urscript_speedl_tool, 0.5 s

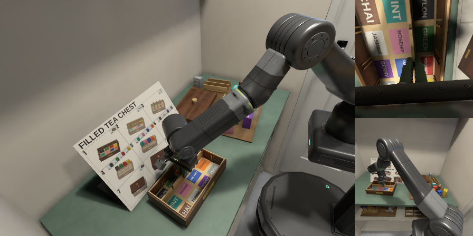R -46 618 420, 0 100 0, -80 0 60, 4. Base. Camera 667, -7 64 77, 99 11 0

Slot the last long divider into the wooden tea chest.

speedl(in_tool([-0.001, 0.000, -0.010, 0.00, 0.00, 0.00]), a=5)
rq_move(206)
set_base([0.000, 0.000, 0.000])
